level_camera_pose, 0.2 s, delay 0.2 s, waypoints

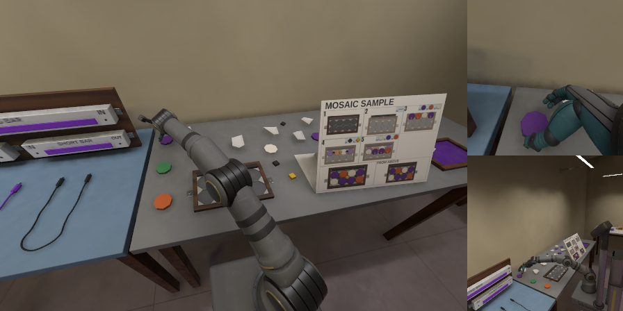R -299 449 601, -52 84 14, 27 1 96, 64, tips 12 1 104, 18 77 105, 3 78 105. Base. Head -12 44. Camera 1344, 0 69 72, 100 0 0
R425612400448584514527501596064t500500500i500500500m500500500 B500500500 E500500

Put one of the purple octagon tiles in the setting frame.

R424614401447583515528500596064t500501500i500499500 B501500501
